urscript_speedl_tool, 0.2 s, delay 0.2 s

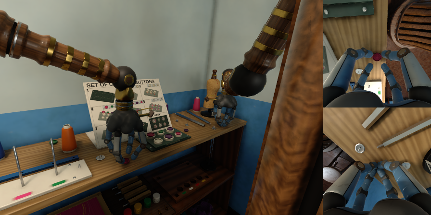R 382 371 955, 0 100 0, 73 0 68, 7, tips 0 -13 179, 14 0 179, 0 14 180, -15 0 180. L -120 357 556, 0 100 -1, 98 0 -18, 43, tips 0 32 179, 31 0 179, 0 -31 179, -32 0 179. Base. Camera 392, 1 29 96, 100 -4 0

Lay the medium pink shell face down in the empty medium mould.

speedl(in_tool([0.000, 0.000, 0.000, 0.00, 0.00, 0.00]), a=5) # right
rq_move(255) # right
set_thumb([0.000, 0.000, 0.000]) # right
set_index([0.000, 0.000, 0.000]) # right
set_middle([0.000, 0.000, 0.000]) # right
set_ring([0.000, 0.000, 0.000]) # right
speedl(in_tool([-0.001, 0.002, 0.024, 0.00, 0.00, 0.00]), a=5) # left
rq_move(199) # left
set_thumb([0.000, 0.000, 0.000]) # left
set_index([0.000, 0.000, 0.000]) # left
set_middle([0.000, 0.000, 0.000]) # left
set_ring([0.000, 0.000, 0.000]) # left
set_base([0.000, 0.000, 0.00])
